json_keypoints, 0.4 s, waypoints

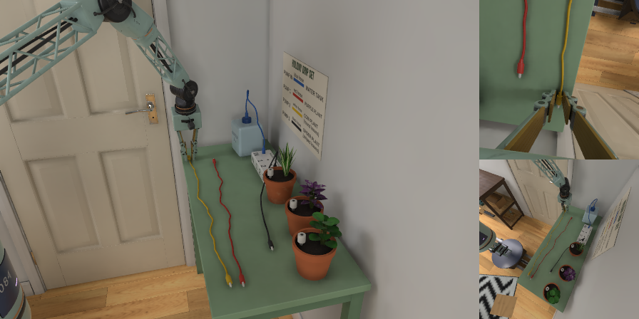R 656 731 26, -1 17 -99, -100 -4 0, 20. Camera 572 -754 776, 19 86 -47, 97 -22 -3
{"arm": {"points": [657.2, 710.4, 144.1, 676.3, 731.8, 25.9, 636.4, 730.2, 25.9]}}

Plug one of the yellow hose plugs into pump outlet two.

{"arm": {"points": [656.2, 709.3, 142.9, 665.6, 731.3, 24.8, 644.7, 730.5, 24.9]}}
